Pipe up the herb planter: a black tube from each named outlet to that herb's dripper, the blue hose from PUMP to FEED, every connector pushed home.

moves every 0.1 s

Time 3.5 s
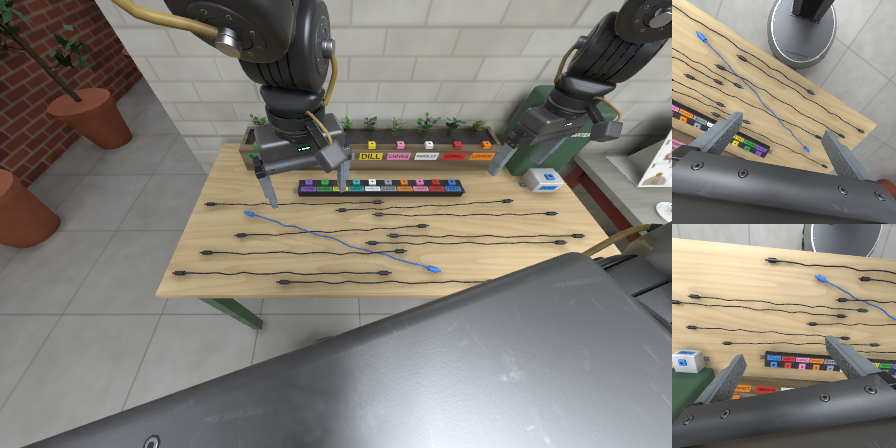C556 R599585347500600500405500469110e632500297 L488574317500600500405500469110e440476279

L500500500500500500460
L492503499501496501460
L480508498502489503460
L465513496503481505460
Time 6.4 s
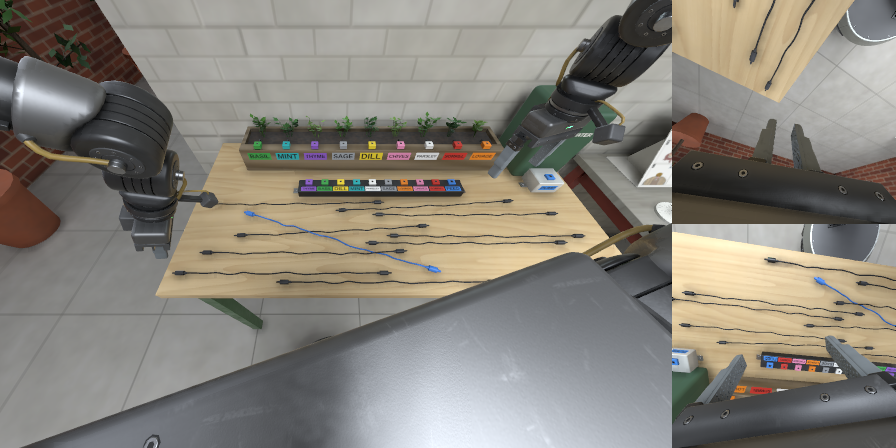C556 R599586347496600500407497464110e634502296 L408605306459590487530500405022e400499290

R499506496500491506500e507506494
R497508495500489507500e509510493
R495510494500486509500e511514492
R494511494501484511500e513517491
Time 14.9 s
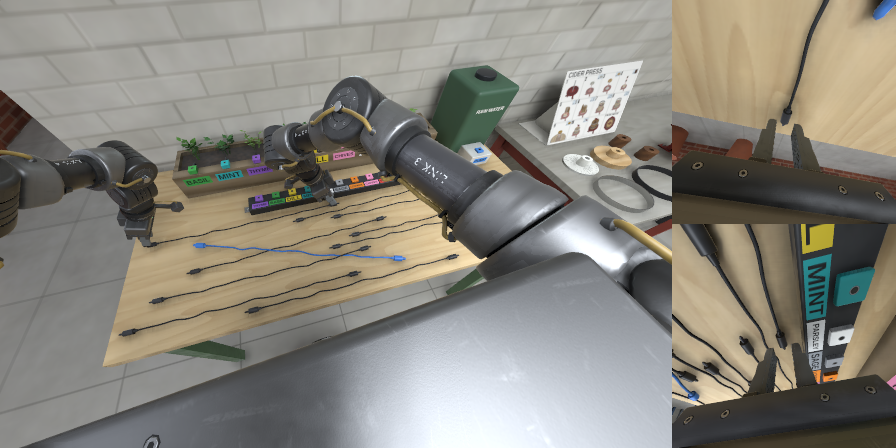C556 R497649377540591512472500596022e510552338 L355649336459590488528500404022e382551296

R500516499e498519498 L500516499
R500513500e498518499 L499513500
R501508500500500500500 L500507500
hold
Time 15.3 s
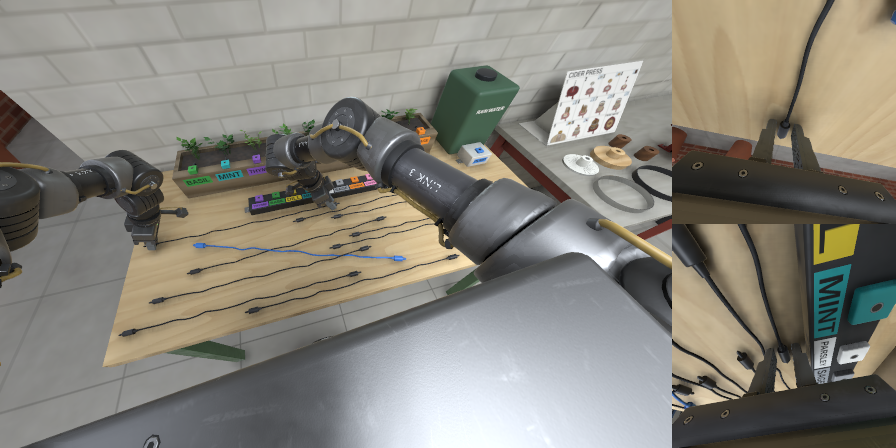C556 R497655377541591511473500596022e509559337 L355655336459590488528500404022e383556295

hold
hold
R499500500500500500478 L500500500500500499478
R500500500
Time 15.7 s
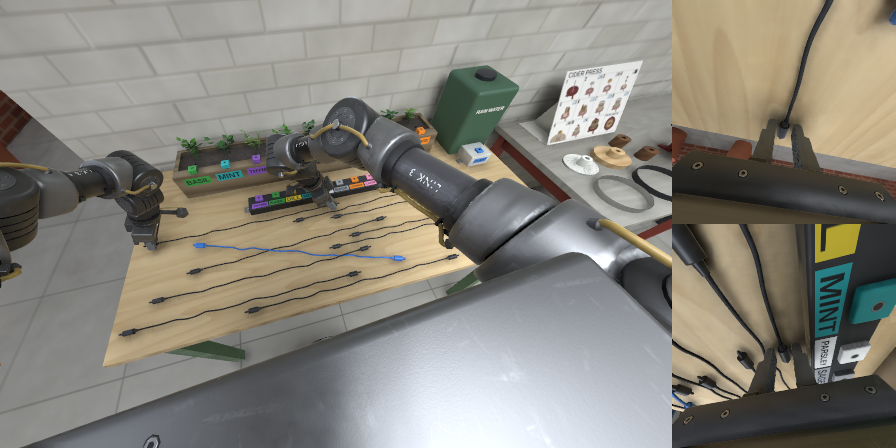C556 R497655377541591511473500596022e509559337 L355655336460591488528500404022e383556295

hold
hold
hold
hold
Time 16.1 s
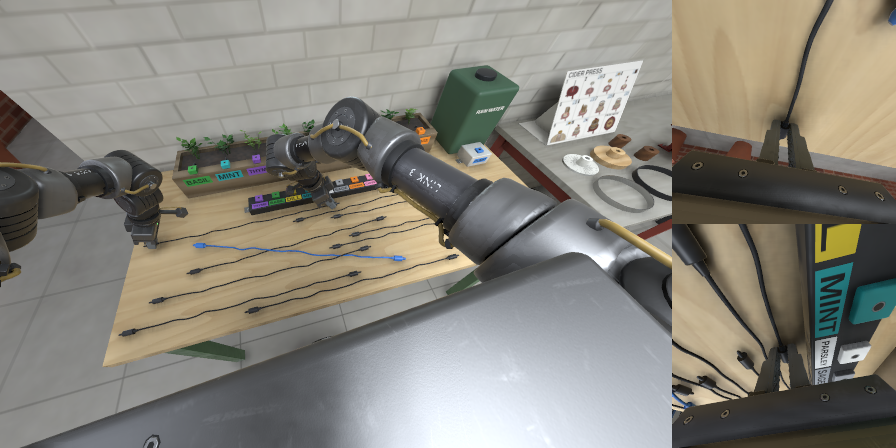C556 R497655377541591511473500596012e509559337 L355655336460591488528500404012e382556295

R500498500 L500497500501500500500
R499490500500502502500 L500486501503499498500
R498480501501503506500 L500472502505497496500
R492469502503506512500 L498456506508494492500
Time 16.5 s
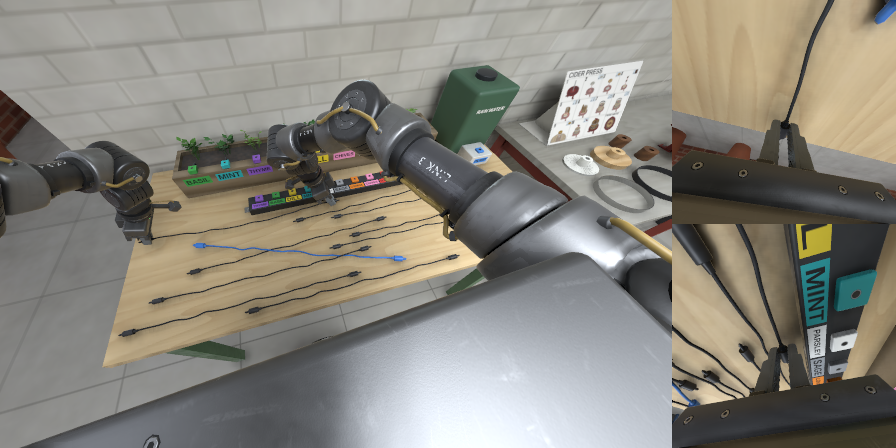C556 R496650377536593511476497597012e513554339 L355647337464593492531504405012e379551292

R487462502504508516500 L498445510511492488500
R482460503504509518500 L497441514512491486500
R479461504504509519500 L495443518513491486500
R476462505504510520500 L492446526513491486500
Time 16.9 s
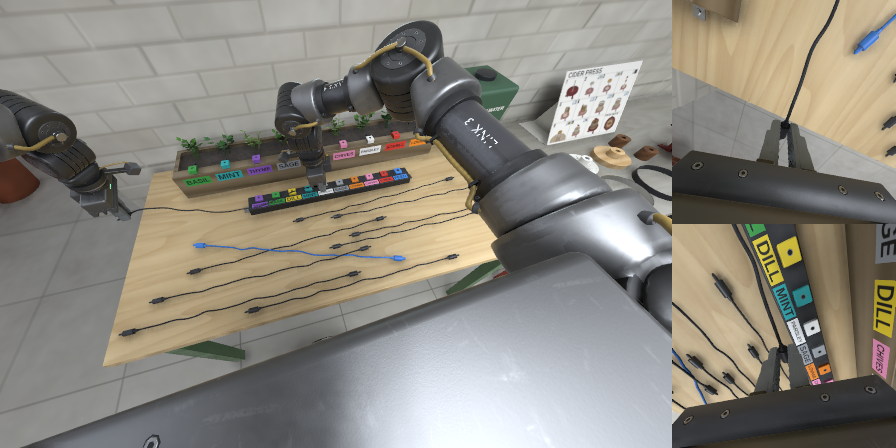C556 R488633379512598515491486599012e528539347 L353623344483598506544513411012e369536283

R474463506504510520500 L492449533513491486500
R470466507505510520500 L498454542514490486500
R467470508505510520500 L507463546514490487500
R463473508505510520500 L527480540514490487500
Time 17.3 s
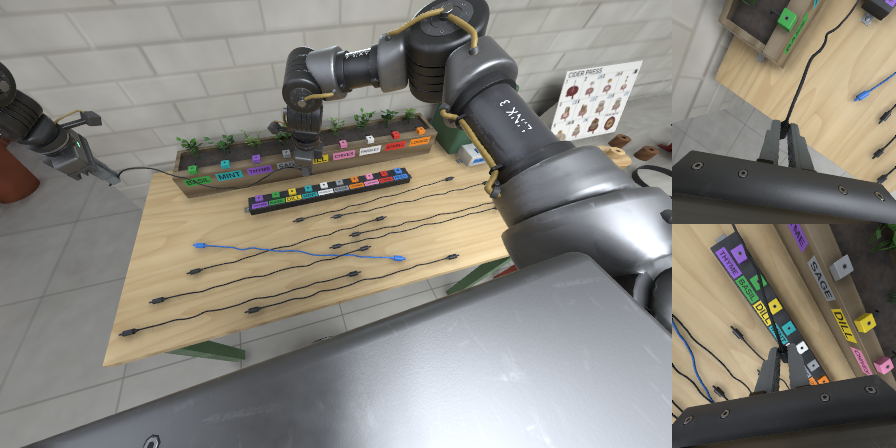C556 R474619382485596522511480597012e539532349 L354605361501597525560519422012e371531284

R460475509505510521500 L547496531515490486500
R459479508505510521500 L556507521515491486500
R457480508505510521500 L560511515515491485500
R457483508505510520500 L561513512515490485500
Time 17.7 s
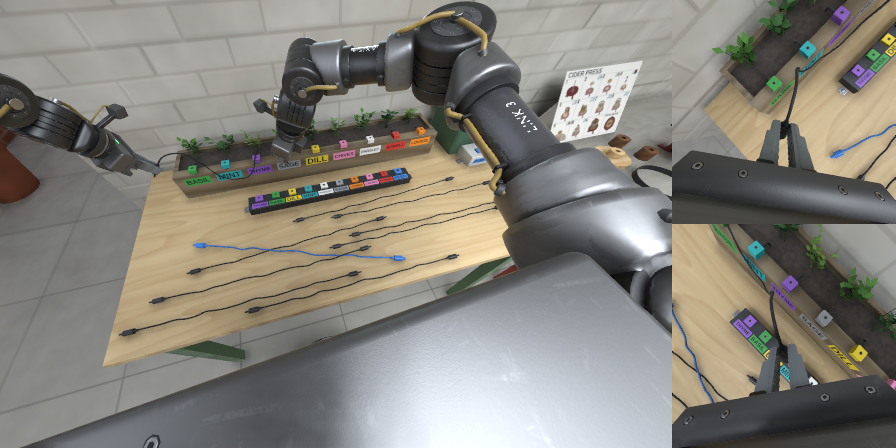C556 R457609385461586532532480592012e542534350 L378608370515588546574521436012e365538279

R458484510505510520500 L562514512515490485500
R459486511505510520500 L562514512515491485500
R460488513505509520500 L561514511515491485500
R463492520506509520500 L561514511514491485500
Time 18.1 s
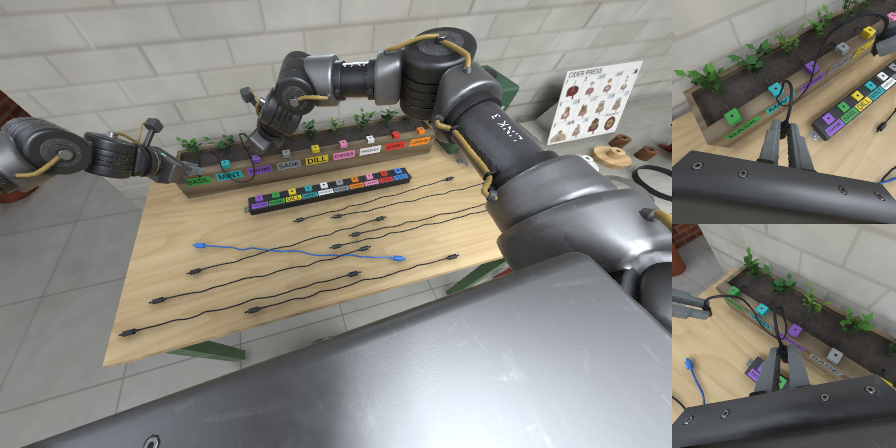C556 R439604391444570545550486585012e539540350 L403613376524572565586515451012e361553274

R467496527506510520500 L561515511514491486500
R479506534505510520500 L559518511514491486500e512543505
R491516537505509519500 L555523509514491486500e516547505
R499527532505508516500 L542535503513491487500e516553498
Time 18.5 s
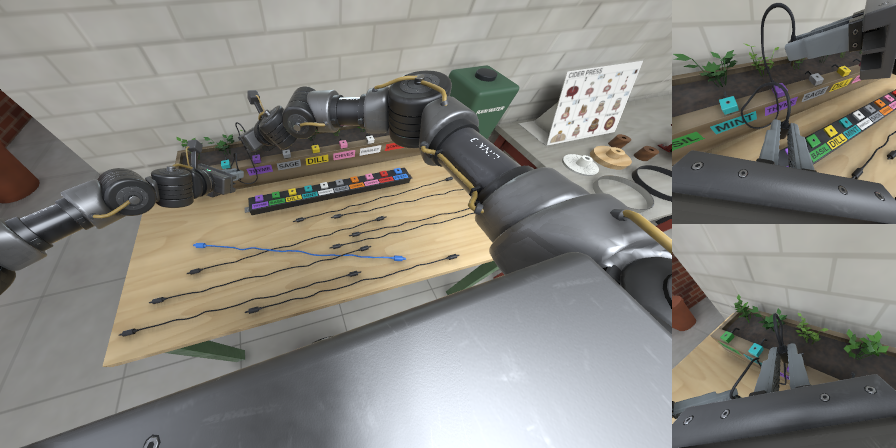C556 R431607404435550557564497576012e536554349 L427622380527552581594505465012e366570277

R501533522504506512500 L525545498511492489500
R500530511503503507500 L511541495507495493500
R499520503 L503527496
R500512500 L501515497501500500500
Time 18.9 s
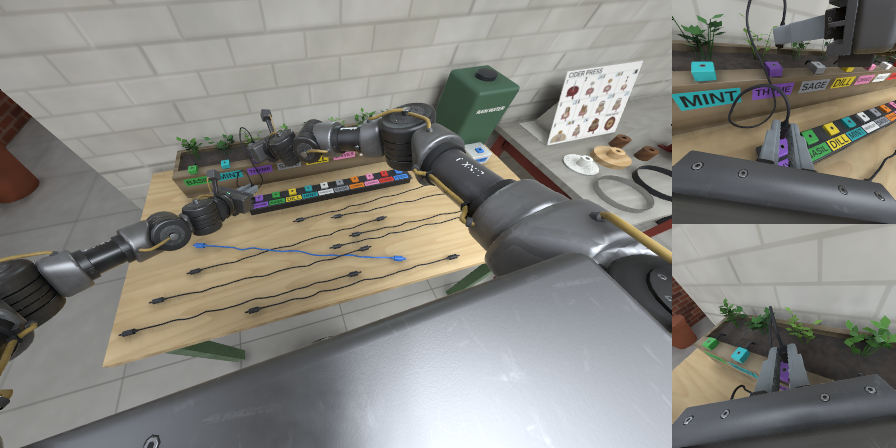C556 R431617409433542561568500574012e536566348 L432637379526543586596500471012e371587274

R501506499 L501508498
hold
hold
hold
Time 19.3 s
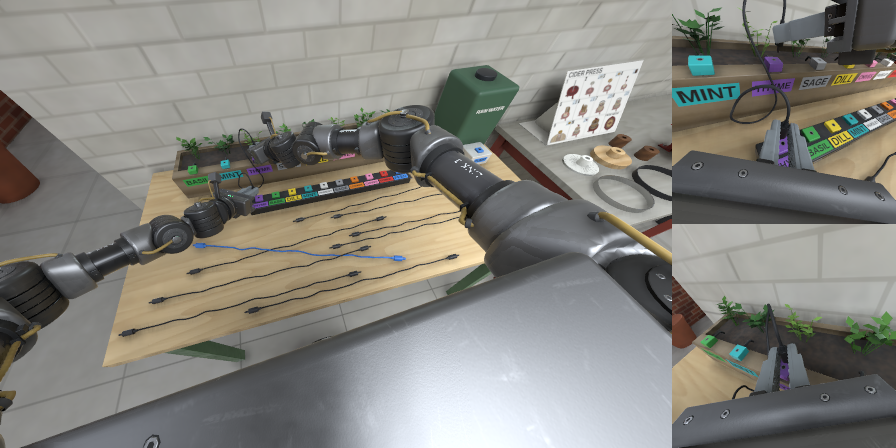C556 R431618409433542561568500574012e535567347 L431638379526543587596500471012e372589274

hold
R498503497500501500500 L503502498501500500500
R495506495 L505504497502500499500
R495507495 L504506497502500499500
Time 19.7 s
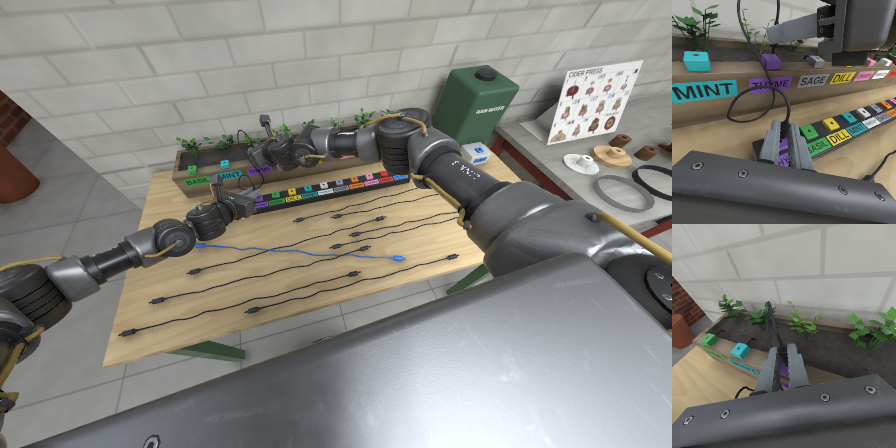C556 R430620408434542562568500573012e534568347 L433639378526541587596500471012e372590273

R498507499 L501507499
R500509500499500500500 L500510500499500501500
R501511501498500499500 L500511500498500501500
R501511501 L499509500
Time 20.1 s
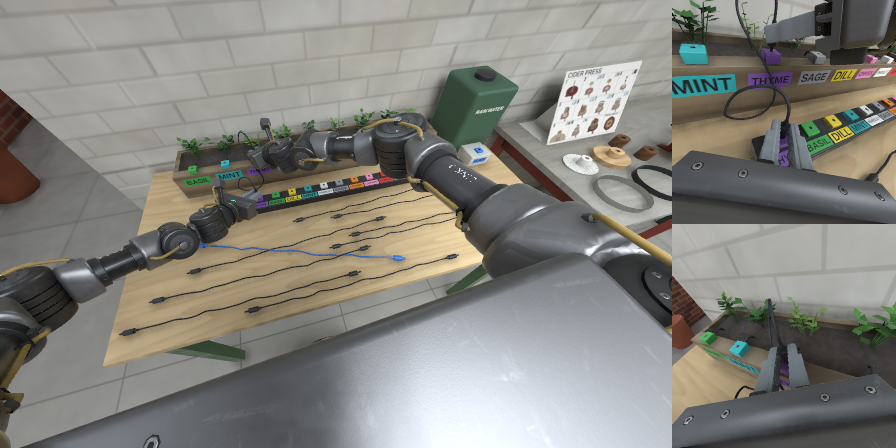C556 R429622408433542562568501573012e532570347 L432641379526541587596500471012e373592274

hold
L499507500
hold
R500509501 L499508500
R500515502498500497500 L499513500496500501500
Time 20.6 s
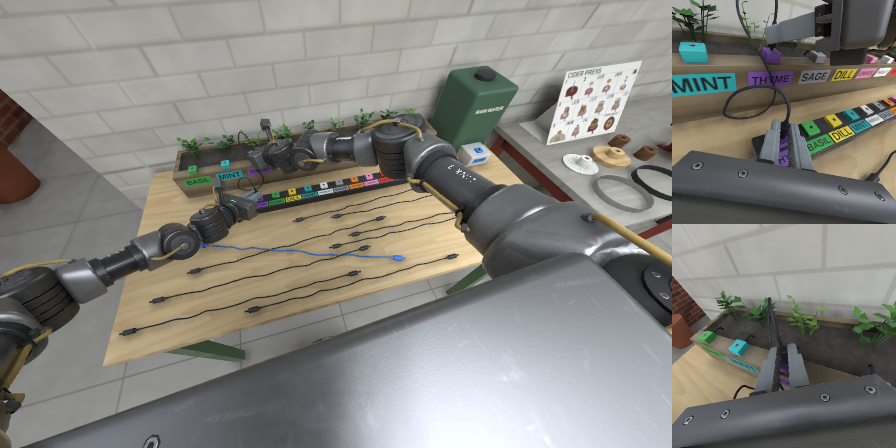C556 R429623408434542562568501573012e532571347 L432642379526541588596500471012e373592274

R500521502497499496500 L498519500495500502500
R500527503496499496500 L498524500494501502500
R501531503496500495500 L497528500
R501530503 L497525500494500501500
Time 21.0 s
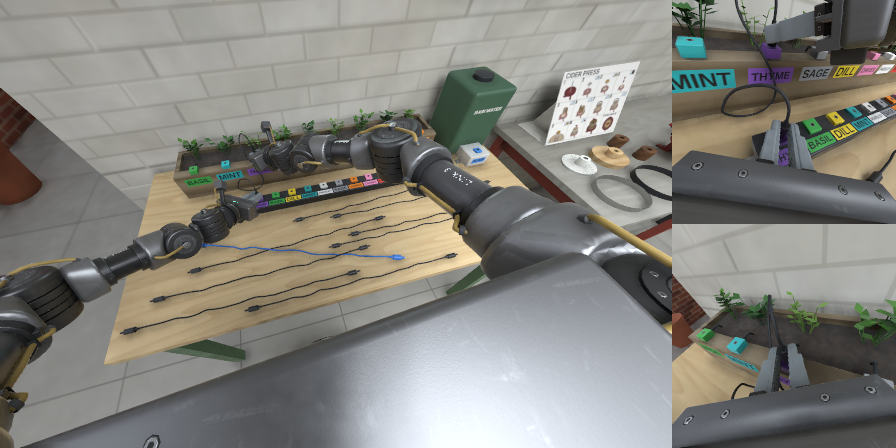C556 R429624410433542562568501573013e529573347 L432644381526542587596500471012e374593276

hold
hold
R500515502497499497500 L499514500496501501500
R500505500499500499500 L500504500499501500500
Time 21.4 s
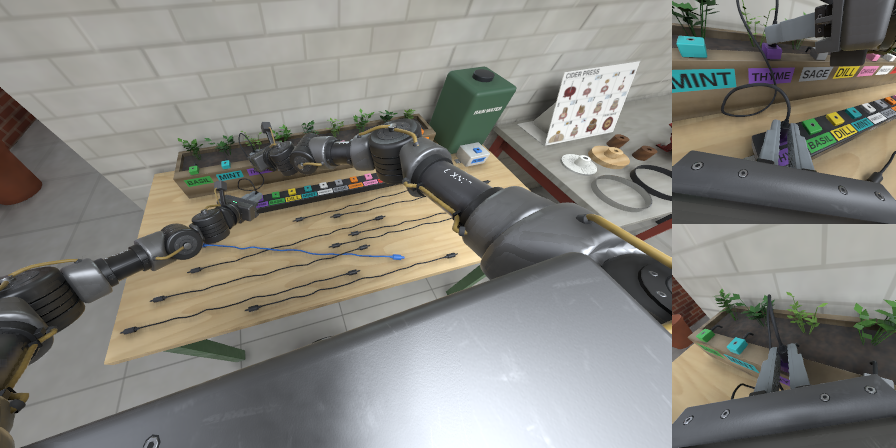C556 R429624409433541562568500573012e530573347 L432643380526541587596500471012e374593276

R500500500500500500500 L500500500500500500500
R500497500 L500497500501500500500
R500500500 L500499500500500500500
R500502500500500499500 L500502500499500500500
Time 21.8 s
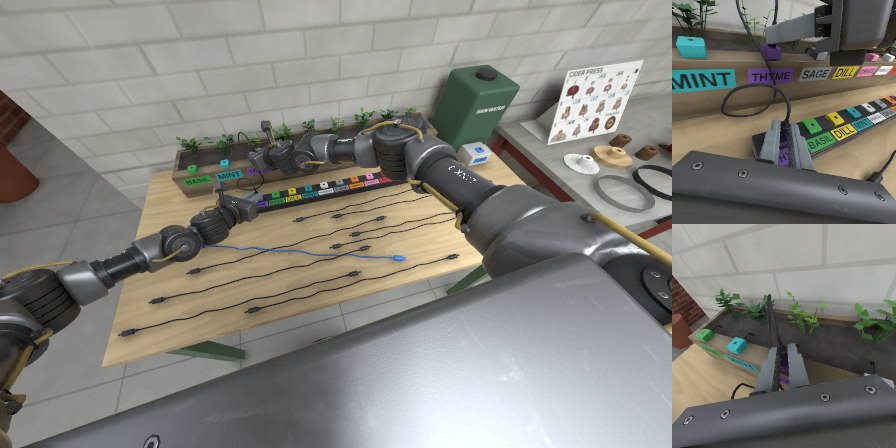C556 R430624407433542562568501573012e533571346 L433643378526541587596500471012e374593273

R500503500 L500503500
hold
hold
L500501501500500500500
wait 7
R500503500499500499510 L500500501500500500510
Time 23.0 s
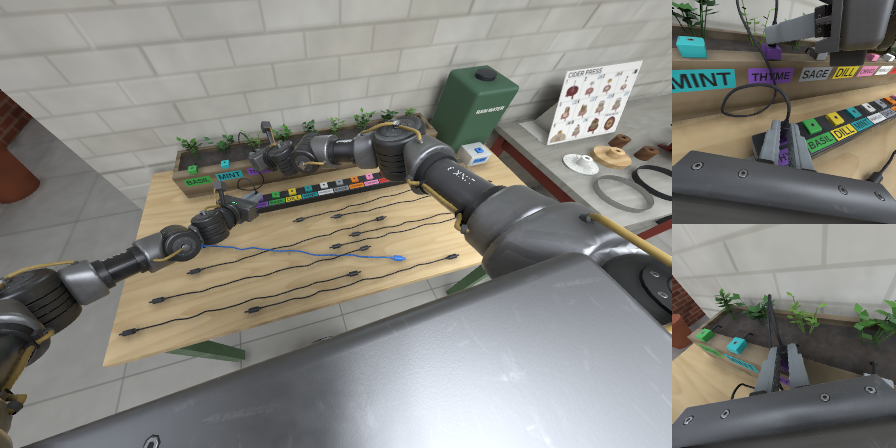C556 R430624408434542562568500573012e532572346 L433643378526541587596500471012e374593273

hold
hold
L500500500
L500500499
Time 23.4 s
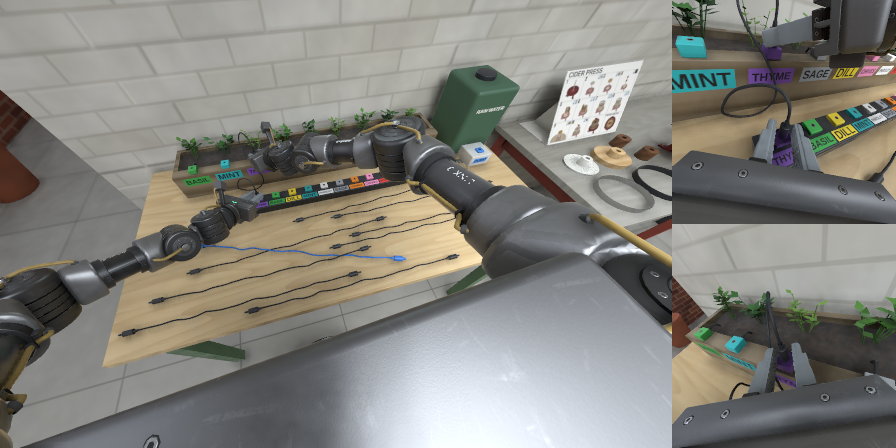C556 R430625407434543562568500573022e532572345 L433643378526541587596500471022e374593273

R507495494500499499500 L498498492499501501500
R516490486499498497500 L495494482497501502500
R527483475498495490500 L491488470493504507500
R536476464496490482500 L487484459487509513500
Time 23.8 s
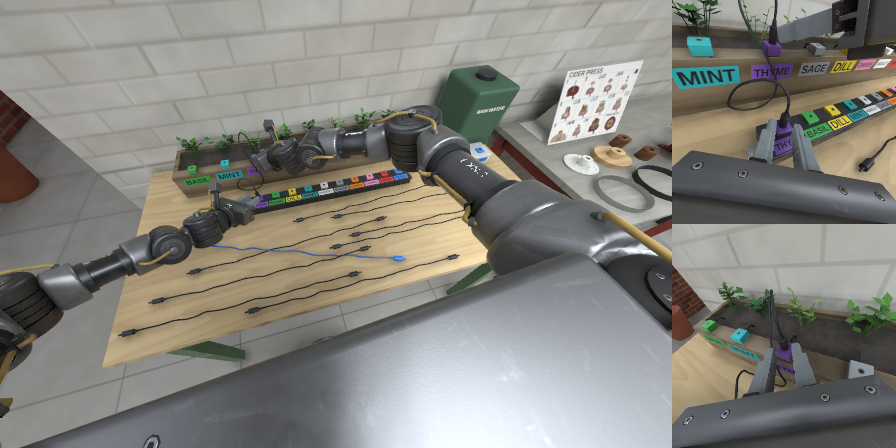C556 R434622403434546560567498574022e541566349 L431642373526545586595501470022e368589269

R544475459495487477500 L481484453483512517500
R548478457494487474500 L476487450482513519500
R550488456494487474500e518450502 L473492450481513519500
R552497456494486473500e512455499 L469495451480513520500
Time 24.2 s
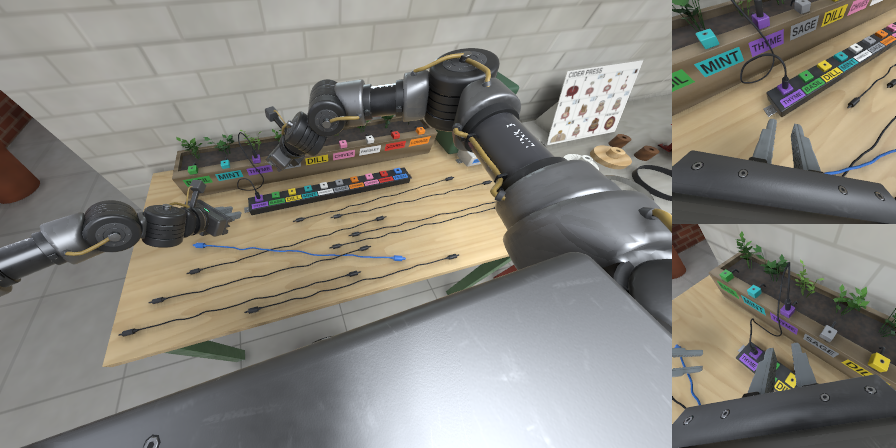C556 R452612386444569545549484586022e553545353 L423635354525569568587515452022e357569266

R555508457493486472500 L466499451480513520500
R556517459493487472500 L464501452479513520500
R556524459493487472500 L463503452479513520500e500467505
R555527460493486472500 L463503452479513521500
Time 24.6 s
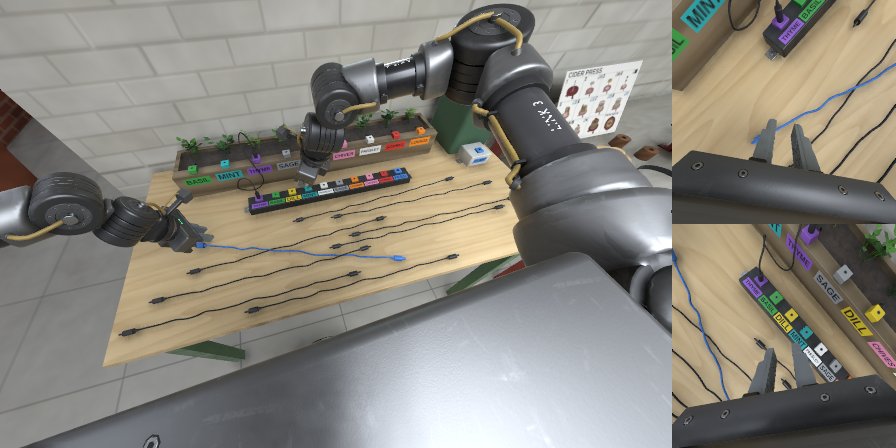C556 R478618366471592528520477595022e555534352 L407635331511592538568521430022e355554266

R554528460494486472500 L463503452480513521500
R554529461494486473500e489499500 L463503453480513520500e507476511
R553528461494487473500e475494496 L464503453480513520500e511469516
R554528461494487473500e467496495 L464504454480513520500e517466520
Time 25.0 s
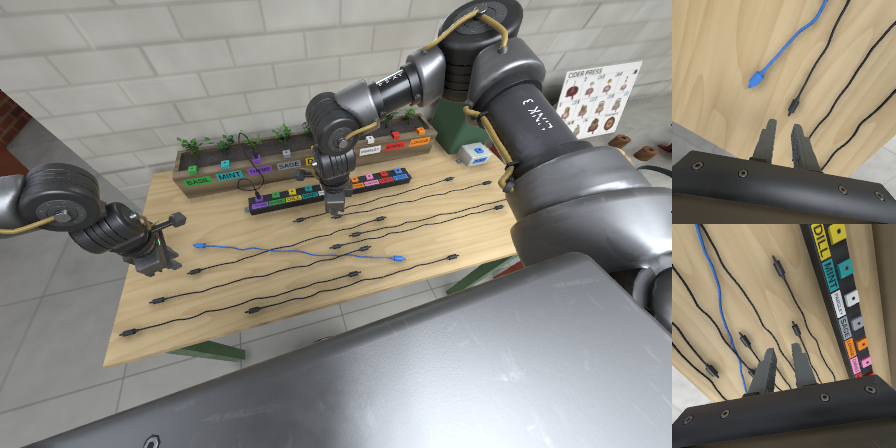C556 R498628352499598518495482598022e549532351 L394637313491598515550517415022e357543269

R551531462494487473500e460505494 L466511455480512520500e521480526
R546536464494487474500e453517492 L471522460481512519500e526497533
R533534472495490479500e458524492 L480526472485510515500e525508532
R517527483497494487500e472524494 L490523486491506509500e519514524
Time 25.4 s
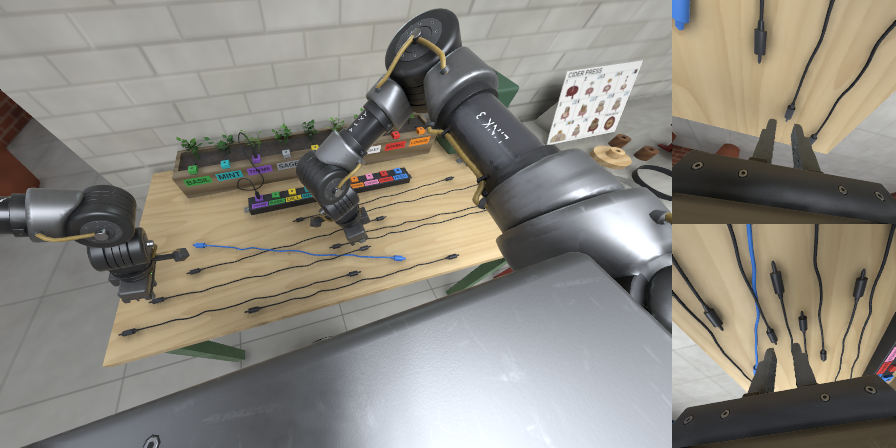C556 R520644335535593514471497596022e532538348 L380644294463592491529502404022e366540281

R506517492498498494500 L498515495496502504500e511512513
R503509496 L501508498
R501504498 L501503499500500501500
hold
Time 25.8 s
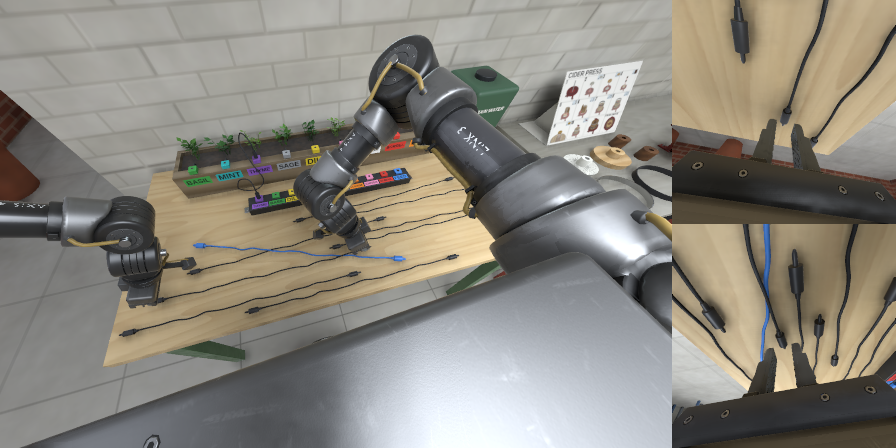C556 R521649333540591513469500595022e529543347 L379649293459591489527500404022e369544284

hold
R500501500500499500500 L500501500
R500507499500498499500 L500506500
R500514497500498499500 L500513499499500499500
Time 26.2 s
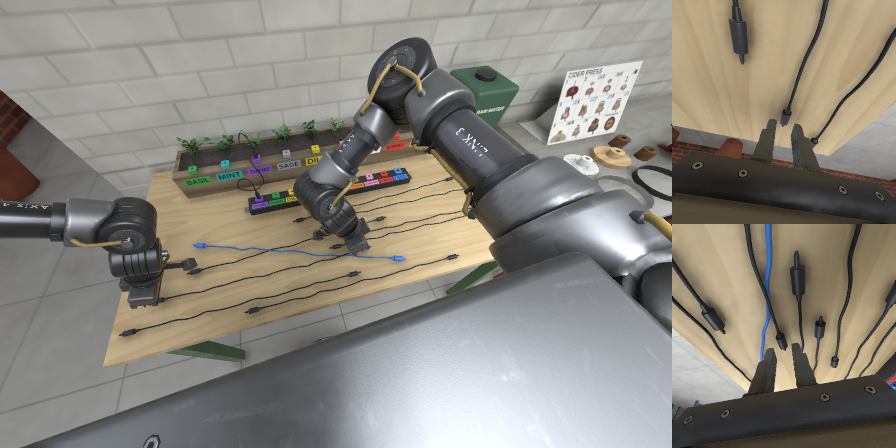C556 R521650333540591513468500595022e528544347 L379650293459590489527500404022e369544284

R500516498 L500515499
R500514500 L500513500500500500500
R500507500 L501507500
hold
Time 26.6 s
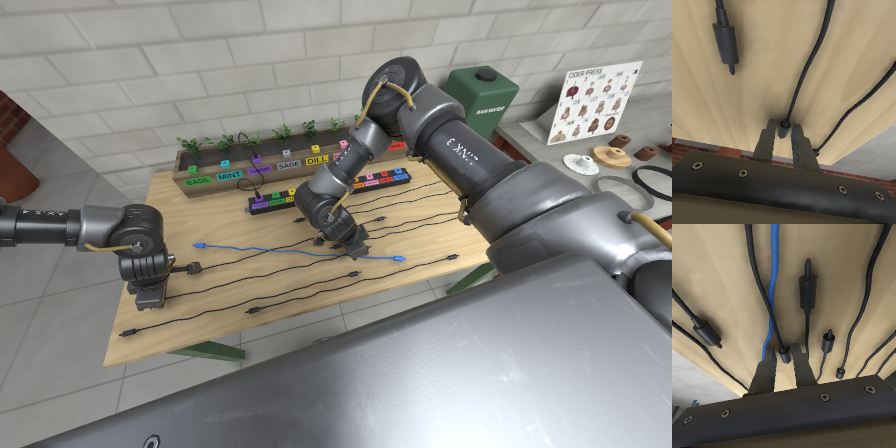C556 R521656332541590514467501594022e527549346 L380655293459591488527499404022e370549285

R500500500 L500500500
hold
hold
R500500500500500500478 L500500500500500500478
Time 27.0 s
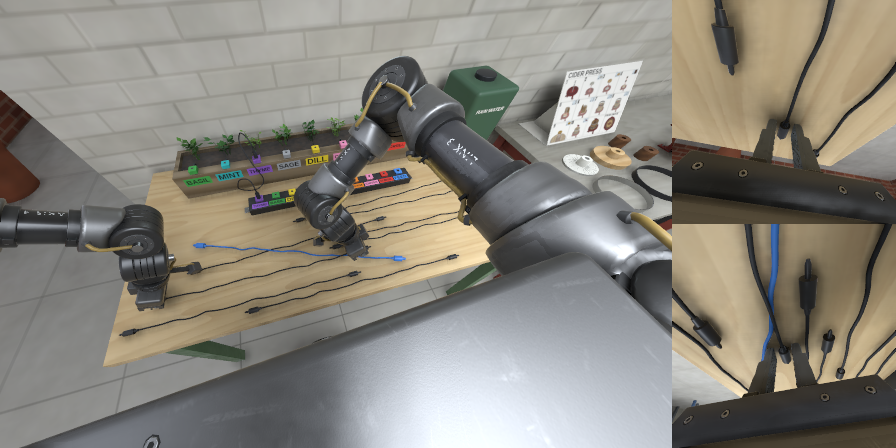C556 R521656332540590514467500594022e527549347 L379655293459591488527500404022e370549285

hold
hold
hold
hold
